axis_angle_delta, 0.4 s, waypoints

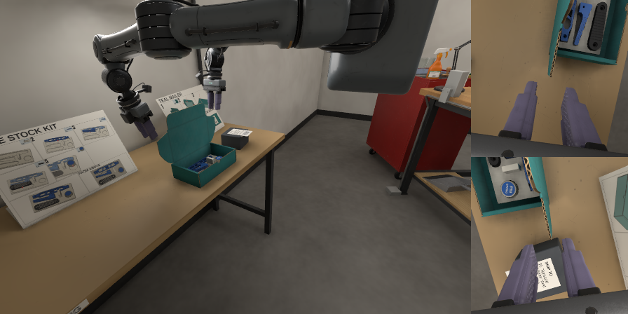R 624 -76 233, 0 16 -99, 100 -1 0, 30. L 631 293 223, 0 -31 -95, -100 2 0, 30. Base. Camera -49 747 509, 50 -73 -46, -84 -55 -4

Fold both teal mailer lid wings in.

right position: 0.1 0.0 -0.3; rotation: -0.05 -0.98 -0.19 0.2
left position: 0.0 -0.1 -0.4
base: 0.0 0.0 0.0
